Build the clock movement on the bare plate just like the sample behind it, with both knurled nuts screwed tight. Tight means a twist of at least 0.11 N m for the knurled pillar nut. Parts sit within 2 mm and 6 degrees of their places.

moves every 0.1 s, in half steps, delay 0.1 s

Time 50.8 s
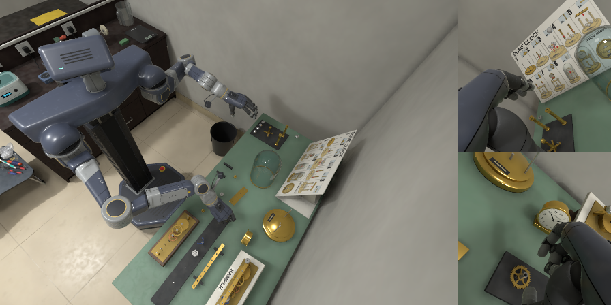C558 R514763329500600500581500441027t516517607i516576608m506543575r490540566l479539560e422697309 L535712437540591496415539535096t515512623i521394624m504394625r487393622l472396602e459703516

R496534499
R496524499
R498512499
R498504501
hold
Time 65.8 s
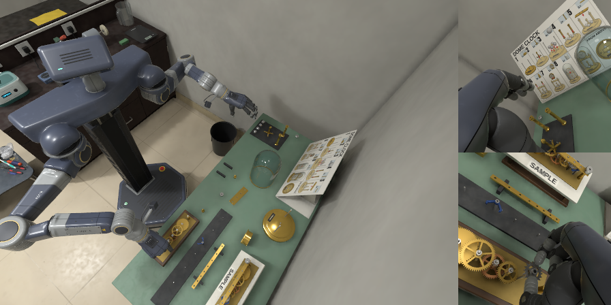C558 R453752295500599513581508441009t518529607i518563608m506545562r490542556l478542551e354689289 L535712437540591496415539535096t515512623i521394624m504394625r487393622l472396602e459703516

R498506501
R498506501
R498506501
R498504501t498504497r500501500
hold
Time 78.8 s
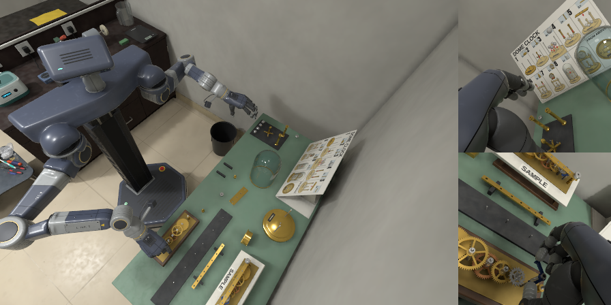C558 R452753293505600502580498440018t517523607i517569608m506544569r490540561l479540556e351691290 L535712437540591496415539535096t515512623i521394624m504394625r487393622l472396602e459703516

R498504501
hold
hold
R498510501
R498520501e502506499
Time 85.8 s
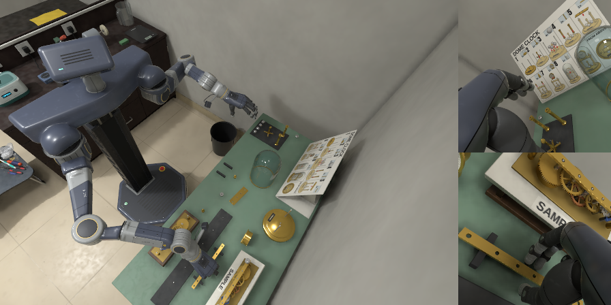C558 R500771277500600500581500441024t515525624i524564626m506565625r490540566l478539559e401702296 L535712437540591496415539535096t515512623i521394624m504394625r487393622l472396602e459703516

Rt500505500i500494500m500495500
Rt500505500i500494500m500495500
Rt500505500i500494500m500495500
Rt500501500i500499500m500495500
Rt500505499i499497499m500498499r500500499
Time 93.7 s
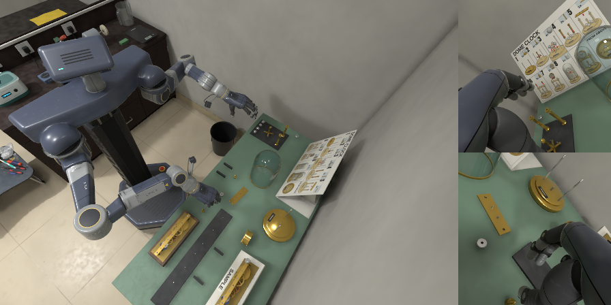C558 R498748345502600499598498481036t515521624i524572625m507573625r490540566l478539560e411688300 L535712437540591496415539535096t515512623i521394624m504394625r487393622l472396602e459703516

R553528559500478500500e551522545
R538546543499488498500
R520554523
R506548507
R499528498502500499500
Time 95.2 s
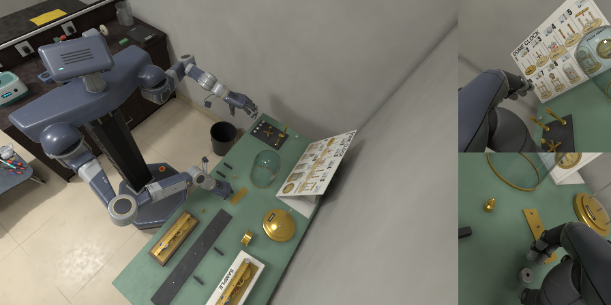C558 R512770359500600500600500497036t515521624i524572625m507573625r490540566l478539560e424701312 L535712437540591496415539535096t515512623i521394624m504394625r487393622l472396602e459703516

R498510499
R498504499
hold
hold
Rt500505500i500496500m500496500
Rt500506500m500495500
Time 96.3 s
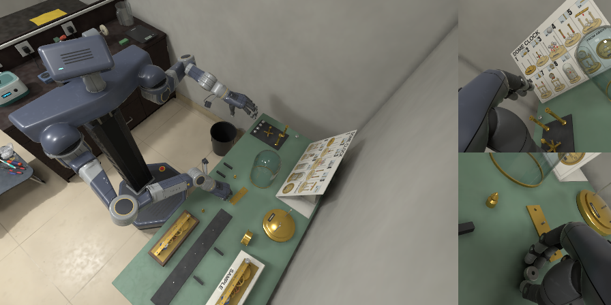C558 R512772359500600500600500497020t515529624i524565625m507565625r490540566l478539560e424702313 L535712437540591496415539535096t515512623i521394624m504394625r487393622l472396602e459703516

Rt500504500i500495500m500495500
R498494499t500499500i500495500m499500500
R498478499i500495500
R498460501t500504499i499499500m500497499
R498454501t501510498i499499499m500495499r500500499l501500499e506470498
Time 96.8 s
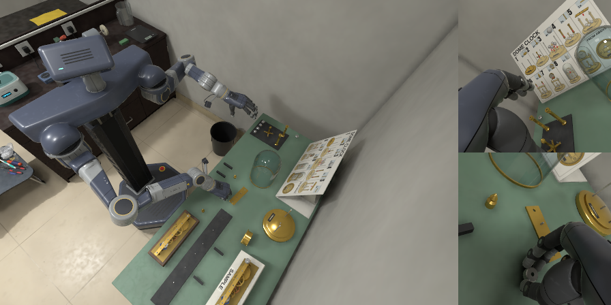C558 R512771359500600500600500497016t515529625i524558626m506563626r490540566l478539560e424702312 L535712437540591496415539535096t515512623i521394624m504394625r487393622l472396602e459703516

R496458501t501508498i499500499r500500497l501500497
R496472499t500506499i500498499m500497499
Rt499501501i500497500m500496500r500500502l500500501
Rr500500503
R498500501t500501501i500497501m500497501
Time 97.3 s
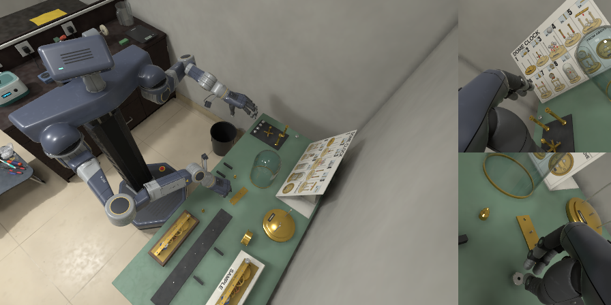C558 R512762359500600500600500497002t515539623i523555625m506557624r490540564l479539557e424696311 L535712437540591496415539535096t515512623i521394624m504394625r487393622l472396602e459703516

Rt500494500i500506500m500506500
Rt500485500i500516500m500515500
Rt500483500i500518500m500517500
hold
Rt500495500
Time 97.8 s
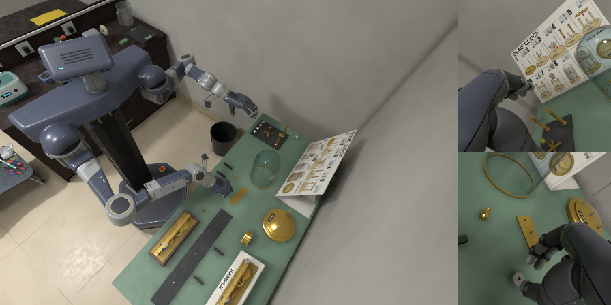C558 R512762359500600500600500497026t515526624i523568625m506568625r490540566l479539559e424697311 L535712437540591496415539535096t515512623i521394624m504394625r487393622l472396602e459703516

hold
hold
hold
R498502499
R498518499
R498536499
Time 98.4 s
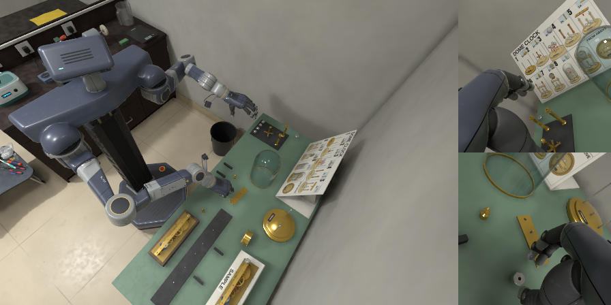C558 R512763359500600500600500497036t515521624i523573625m506572625r490540566l479539559e424697311 L535712437540591496415539535096t515512623i521394624m504394625r487393622l472396602e459703516

R498542501
R498536501
R498524499
R498512499
R498504499
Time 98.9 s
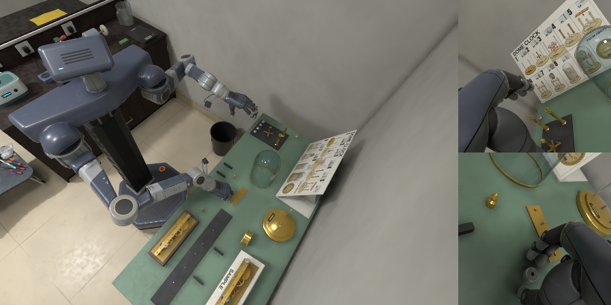C558 R512772359500600500600500497036t515521624i523573625m506572625r490540566l479539559e424702313 L535712437540591496415539535096t515512623i521394624m504394625r487393622l472396602e459703516

hold
hold
Rt500504500i500496500m500496500
Rt500505500i500495500m500495500
Rt500505500i500495500m500495500
Rt500505500i500495500m500495500
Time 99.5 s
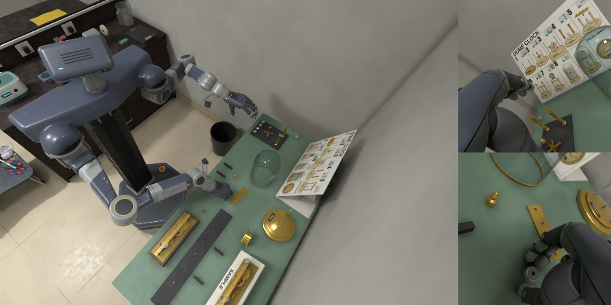C558 R512773359500600500600500497029t515525624i523569625m506568625r490540566l479539559e424703313 L535712437540591496415539535096t515512623i521394624m504394625r487393622l472396602e459703516

Rt500504500i500495500m500495500
Rt500504500i500495500m500495500
Rt500505500i500495500m500495500
Ri500495500m500495500
Ri500495500m500498500
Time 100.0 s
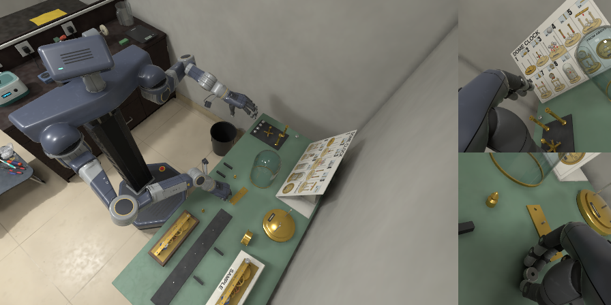C558 R512773359500600500600500497016t515530625i523560626m506561626r490540566l479539559e424703313 L535712437540591496415539535096t515512623i521394624m504394625r487393622l472396602e459703516

Rt500500499i500494500m500500499
Ri500494500
Rt500506499i500498499m500496499
Rt501512498i499498498m500495499r500500498l500500498
Rt501514497i499498498m500494499r500500497l501500497
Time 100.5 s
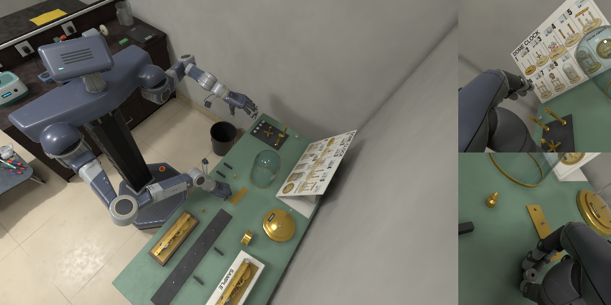C558 R512773359500600500600500497013t515530625i524557626m506560625r490540566l479539559e424703313 L535712437540591496415539535096t515512623i521394624m504394625r487393622l472396602e459703516

Rt501510498m500496499r500500497
R498496501i499496499m499494498r500500497l501501497
R498478501t501510497r500500497e504482499
R498460501m500494497r500500497l500500498
R498452499498500501500r500500497l500500498
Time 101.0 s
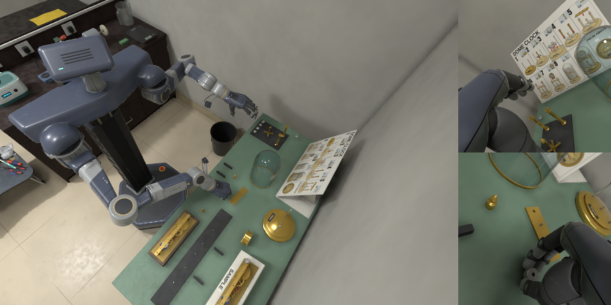C558 R512770359500600500600500497012t516532625i523557626m506561626r490540561l479540555e424701313 L535712437540591496415539535096t515512623i521394624m504394625r487393622l472396602e459703516

R496456499
R498472499r500501497l500501498
R498490499
hold
Rt500510497r500501499l500501499
R496496499
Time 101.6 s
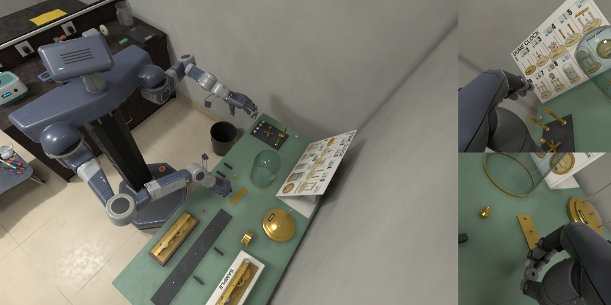C558 R512763359500600499600500497012t516532624i523557626m507561625r490541557l478541552e424697312 L535712437540591496415539535096t515512623i521394624m504394625r487393622l472396602e459703516

R485484486
R472468471m499494497r499501499
R458452456e458468456
R448440447e445460450
R444434439r500501499e437464450
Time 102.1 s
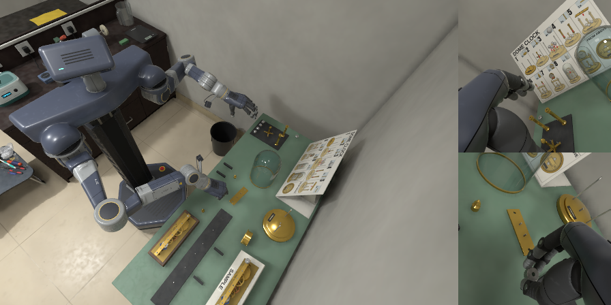C558 R504753350500600499600500497012t516532624i523557626m506560625r490542556l478542551e415691303 L535712437540591496415539535096t515512623i521394624m504394625r487393622l472396602e459703516

R441434436500500500500t500511497m500493497e429466452 Le502498499
R439444435498500494500t500512497i499495498e419474453
R437456435495500485500e410482458
R440472441493500475500
R442488446489500470500
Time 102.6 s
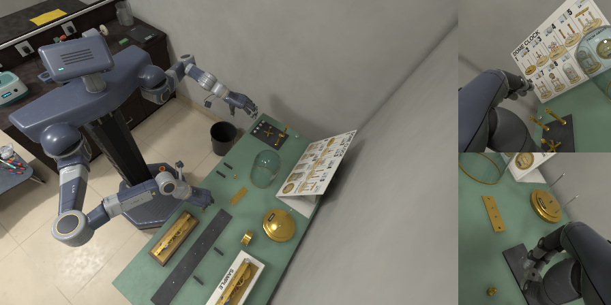C558 R488740333512599496599488497012t515532625i523557625m506560625r490543556l478542551e391686291 L535712437540591495415539535096t515512623i521394624m504394625r487393622l472396602e459703516

R445496450488500466500
R446500452491500469500e392546487
R450502450498500492500e416494492
R455502449505500515500e454434499
R459500448511500530500e478408504
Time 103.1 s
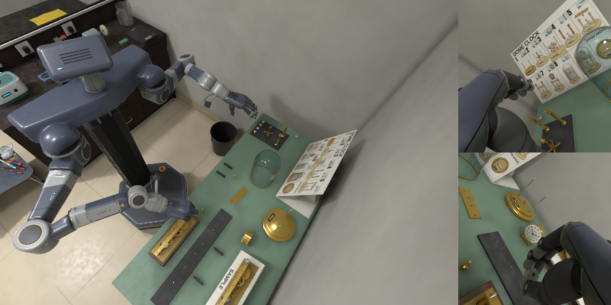C558 R476740321527596490596473499012t515532625i523557625m506560625r490543556l478542551e370691288 L534712437540591496415539535096t515512623i521394624m504394625r487393622l472396602e459702516

R459498446512500534500e481420508
R451504442512500532500e475452507
R443512436510500526500e464488505
R437522429507500515500e447516503
R432530426e431532506
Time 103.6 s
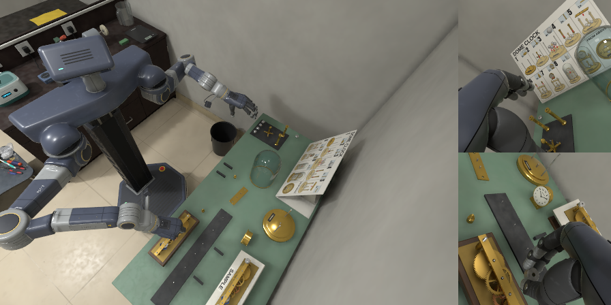C558 R462742305501600500600499497012t516532625i523556625m506560625r490543556l478542551e362675289 L535712437540591496415539535096t515512623i521394624m504394625r487393622l472396602e459703516

R434532432e434538509
R442528440t499512497i500497499m500492497e443536511
R457520454e461526510
R470514469e475516507
R485506486e489508503
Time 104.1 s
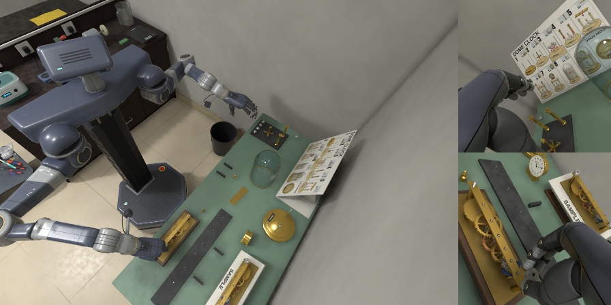C558 R447749288500600500600500497012t515532625i524556625m507561625r490543556l478542551e344685292 L534712437540591496415539535096t515512623i521394624m504394625r487393622l472396602e459703516

Re500502500
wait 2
R498500501
hold
R498500501
R498502501
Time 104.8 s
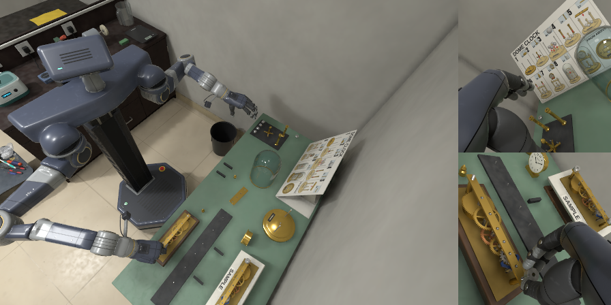C558 R446750288500600500600500497012t515532625i524556625m507561625r490543556l478542551e344685292 L535712437540591496415539535096t515512623i521394624m504394625r487393622l472396602e459703516

R498504501
R498506501
R498504501500498500500
R498504501
R500504500
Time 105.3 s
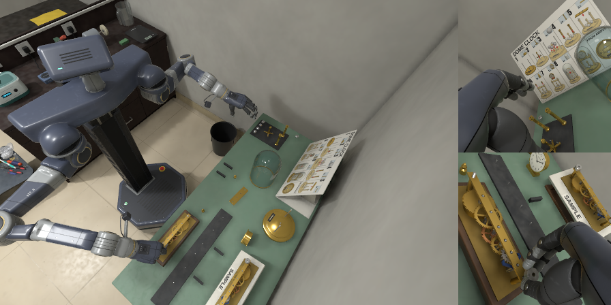C558 R446751288500600500600500498012t515532625i524556625m507561625r490543556l478542551e344686292 L535712437540591496415539535096t515512623i521394624m504394625r487393622l472396602e459703516

R500506500
R498504501
R498504501t501512496m499491496
R498504501
R498504501
